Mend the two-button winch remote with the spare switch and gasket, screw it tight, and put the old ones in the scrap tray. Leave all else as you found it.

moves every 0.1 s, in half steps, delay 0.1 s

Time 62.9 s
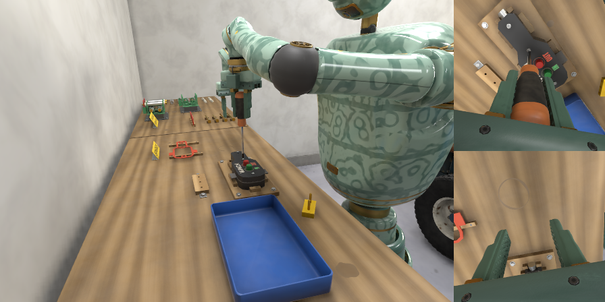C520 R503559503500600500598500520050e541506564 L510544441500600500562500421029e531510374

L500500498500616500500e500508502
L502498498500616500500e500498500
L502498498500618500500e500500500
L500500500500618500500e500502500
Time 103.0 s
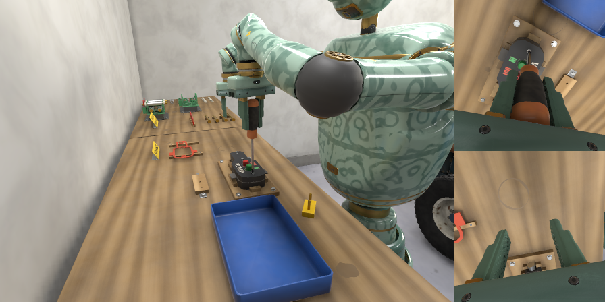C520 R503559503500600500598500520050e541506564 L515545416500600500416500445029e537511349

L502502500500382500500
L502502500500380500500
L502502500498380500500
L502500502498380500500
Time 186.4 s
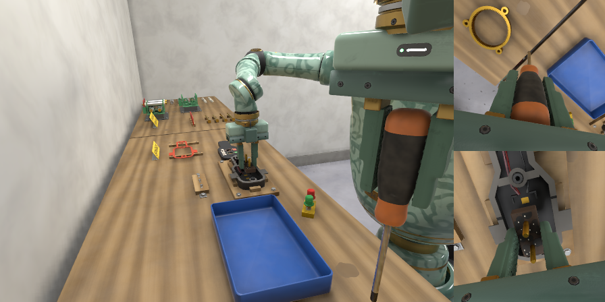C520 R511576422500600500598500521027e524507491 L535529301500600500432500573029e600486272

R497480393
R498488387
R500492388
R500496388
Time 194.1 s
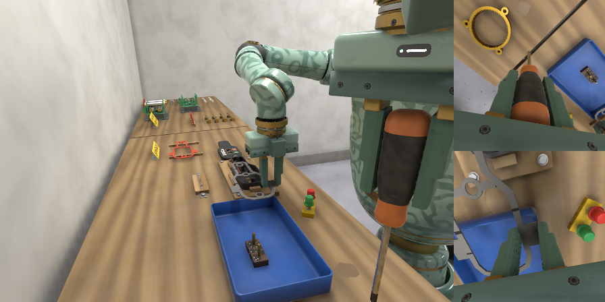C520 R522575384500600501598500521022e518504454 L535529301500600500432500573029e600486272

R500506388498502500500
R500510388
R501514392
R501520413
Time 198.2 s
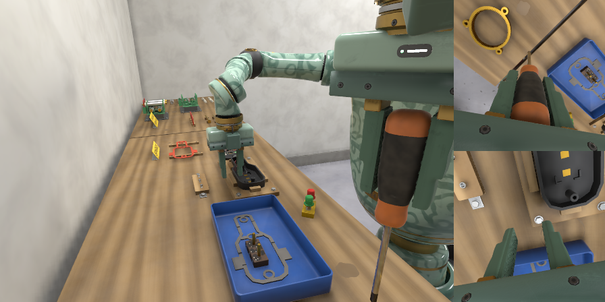C520 R497576413500600500598500520032e520509480 L535529301500600500432500573029e600486272

R457500600
R457500600
R460500598
R460502598e528500555
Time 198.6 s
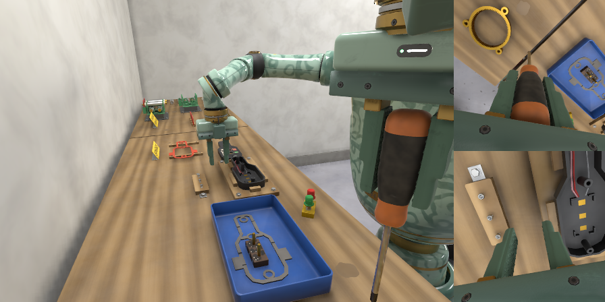C520 R488576434500600500598500520032e526511495 L535529301500600500432500573029e600486272

R459502600e529500551
R457500600e526508544
R457502600e523512537
R458504598
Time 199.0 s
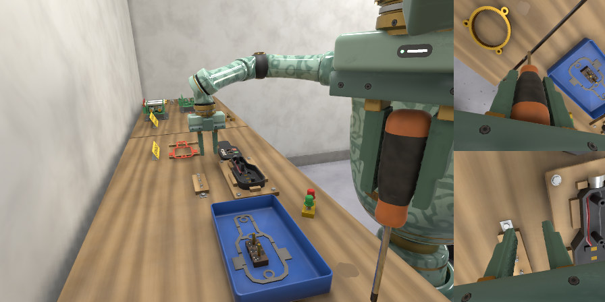C520 R479577455500600500598500520032e531513505 L535529301500600500432500573029e600486272

R460504598
R459504600
R457506600500500502500
R458510598
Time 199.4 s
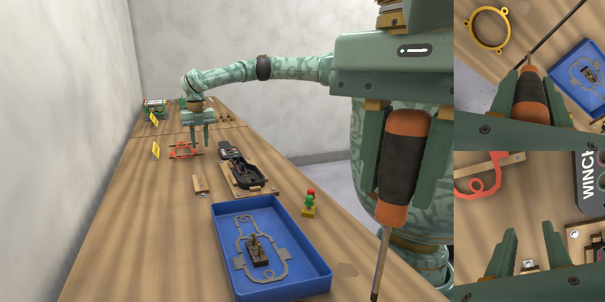C520 R471578477500600500598500520032e535515509 L535529301500600500432500573029e600486272

R461512592
R469514573
R477516553
R486510528
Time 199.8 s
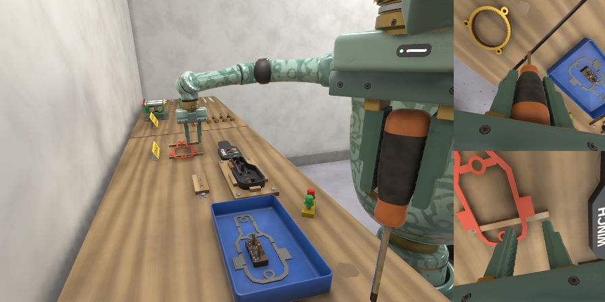C520 R465581493501600500598500520032e534518509 L535529301500600500432500573029e600486272

hold
R500498500
hold
hold
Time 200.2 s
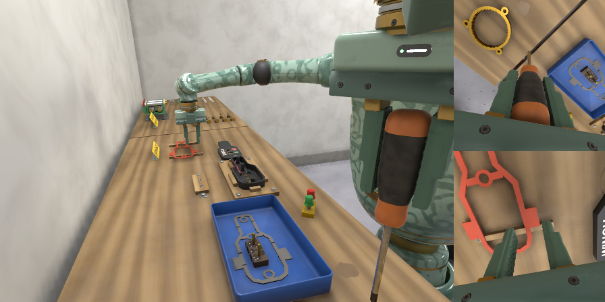C520 R464581494500600500598500520032e534519509 L535529301500600500432500573029e600486272

hold
R501518504500498500504
R502538509
R503548507
R502542502e497510495
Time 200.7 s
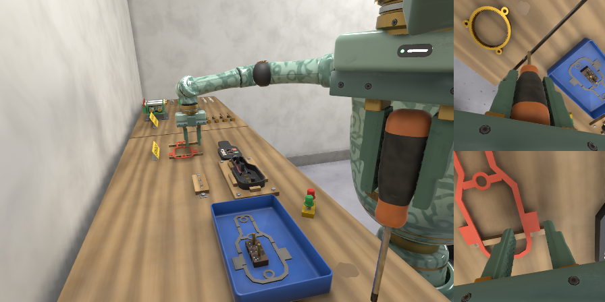C520 R464587495500600500598500521036e534522508 L535529301500600500432500573029e600486272

R502524500
R500506500
hold
hold
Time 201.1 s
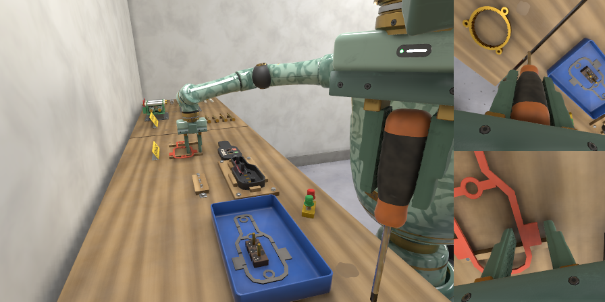C520 R464591496500600500598500521036e534522508 L535529301500600500432500573029e600486272

hold
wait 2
R502498498
hold
R502498500
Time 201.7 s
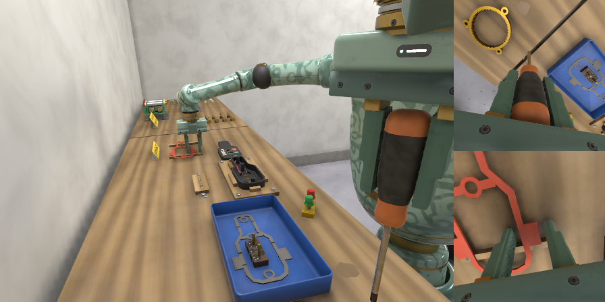C520 R464591495500600500598500521036e534522508 L535529301500600500432500573029e600486272

hold
hold
R500498500500500500483
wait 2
R502500500500500500495
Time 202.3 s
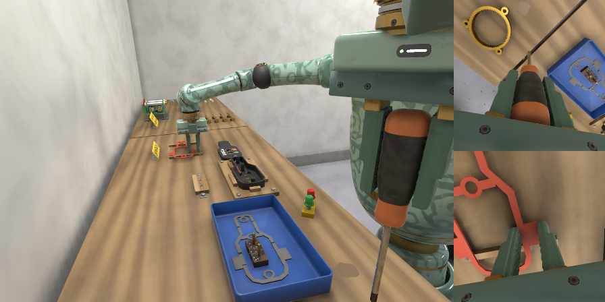C520 R464591495500600500598500521022e534522508 L535529301500600500432500573029e600486272

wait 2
R502494500
R502488500
R513476486
R534466462
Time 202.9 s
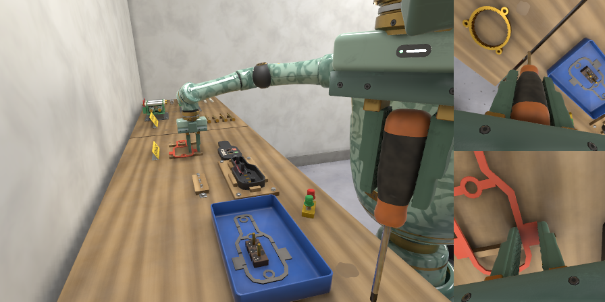C520 R465589494500600500598500521022e535521509 L535529301500600500432500573029e600486272

R555462440
R570468426
R577474420
R578480416
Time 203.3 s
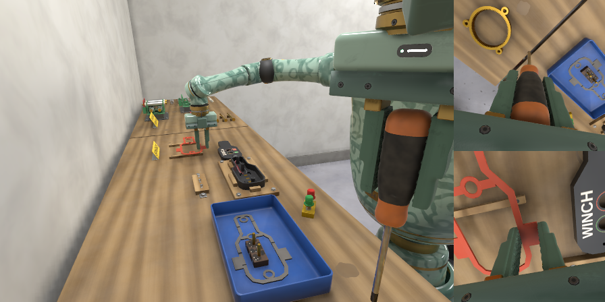C520 R478582479499600500598501521022e540517515 L535529301500600500432500573029e600486272

R579482414
R579484414
R579484414e490482490
R579488414
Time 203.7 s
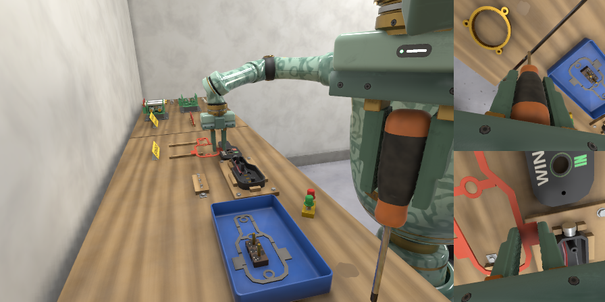C520 R494579461499600500598501521022e540514515 L535529301500600500432500573029e600486272

R579490414500500498500
R579490412
R579492412
R579496414
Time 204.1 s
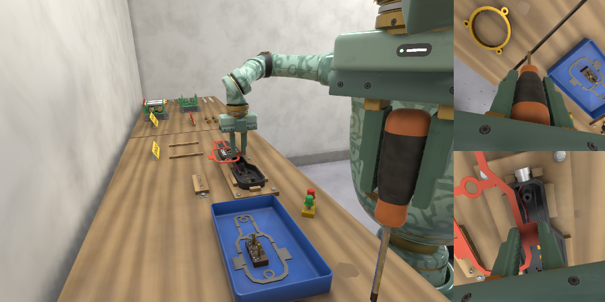C520 R510577442499600500598501521022e535511509 L535529301500600500432500573029e600486272

R573504421
R561512433
R542518453
R521516478
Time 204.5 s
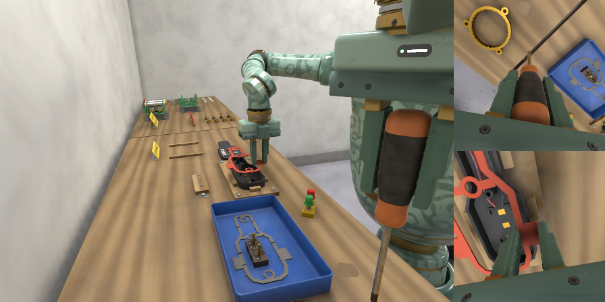C520 R522579428499600500598501521022e528510499 L535529301500600500432500573029e600486272

R505512495
hold
hold
hold
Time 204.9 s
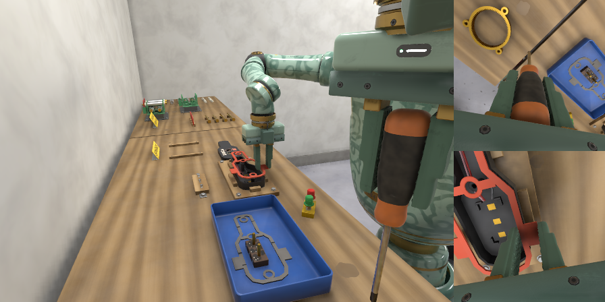C520 R522581427500600500598501521022e527512498 L535529301500600500432500573029e600486272

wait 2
R500502502500498500500
R500506502
R502510500
R502510500
R502510500
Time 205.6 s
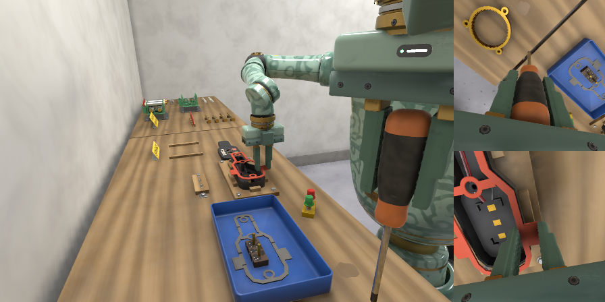C520 R522582428500600500598500522022e527513498 L535529301500600500432500573029e600486272

R502510500
R500506500
hold
hold
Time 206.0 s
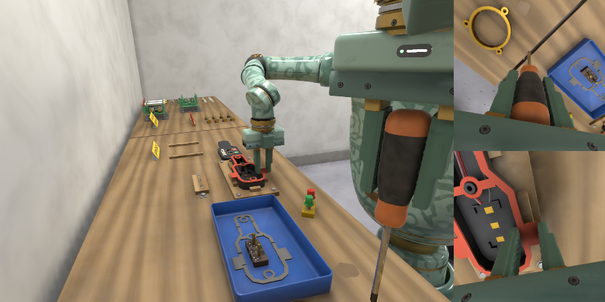C520 R522584428500600500598500522022e527514498 L535529301500600500432500573029e600486272

R502498500500500500522
hold
hold
R500500500
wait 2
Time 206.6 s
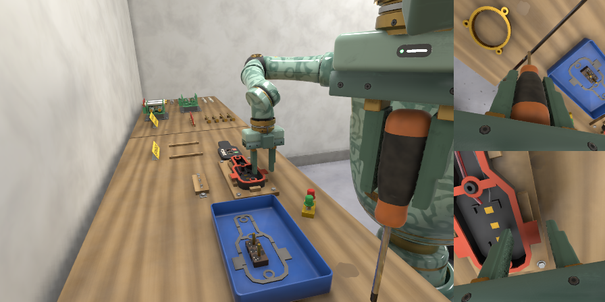C520 R522584428500600500598500522044e527514498 L535529301500600500432500573029e600486272

hold
R502488500
R502472500
R509462486502506500500
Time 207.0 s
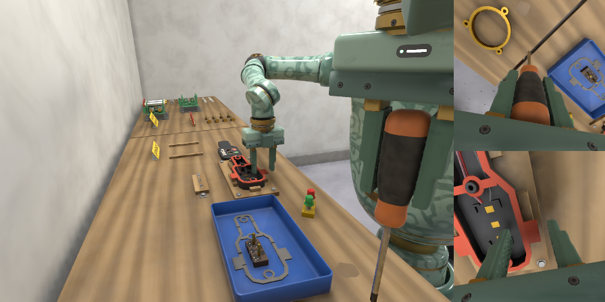C520 R522581427500600499598500522044e527512498 L535529301500600500432500573029e600486272

R524460464502516498500
R536466444500526500500
R542476433500530500500
R543486429500532500500
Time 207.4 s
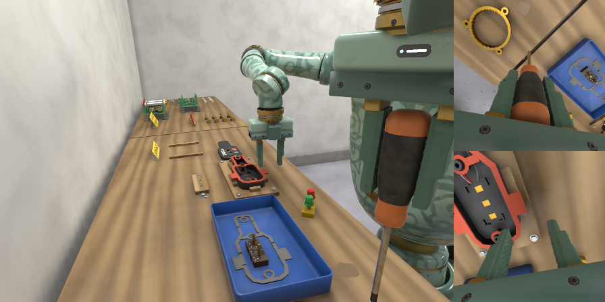C520 R529574417500600500600500505044e523505487 L535529301500600500432500573029e600486272

R543492427500532500500
R543496427500532500500
R543498429500532500500
R542502431500532498500
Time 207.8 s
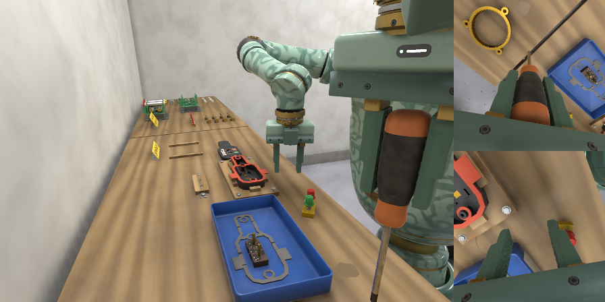C520 R537573401499600501598501482044e519499467 L535529301500600500432500573029e600486272

R542508433498532498500
R534514444498526500500
R525520458498518502500
R515518476498510500500
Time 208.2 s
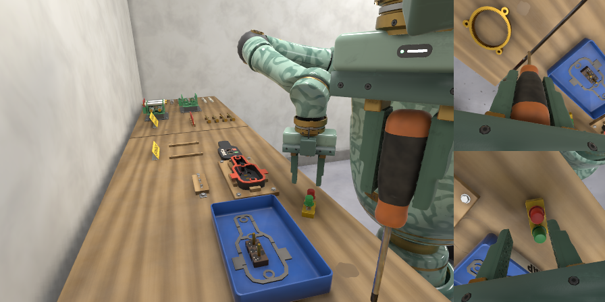C520 R544576389500600500593500463044e520497452 L535529301500600500432500573029e600486272

R508508491500504500500
hold
hold
R500502500498500500503
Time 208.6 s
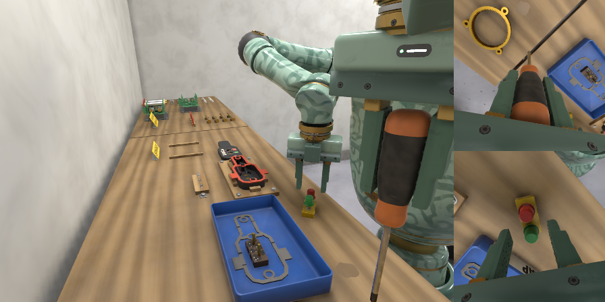C520 R545578388500600501592500462044e520498450 L535529301500600500432500573029e600486272

R500518500
R500534500
R500544500
R500546500
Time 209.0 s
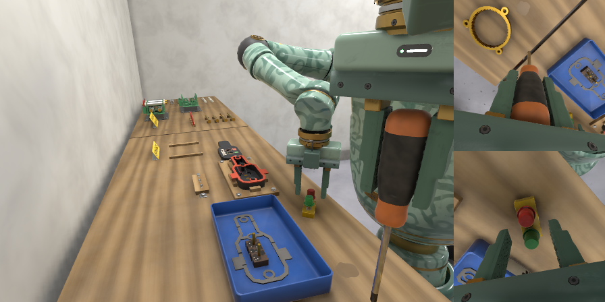C520 R545584387500600500592500462047e519503449 L535529301500600500432500573029e600486272

R502542500e495538497
R502534502
R500518500
R500506500
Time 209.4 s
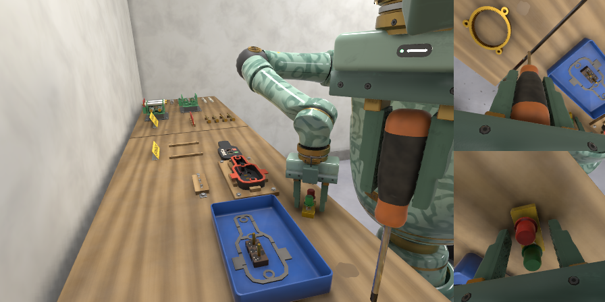C520 R545591387500600500592500462047e518509448 L535529301500600500432500573029e600486272

hold
hold
R502498500500500500460
R502498500500500500460
R500498500500500500460
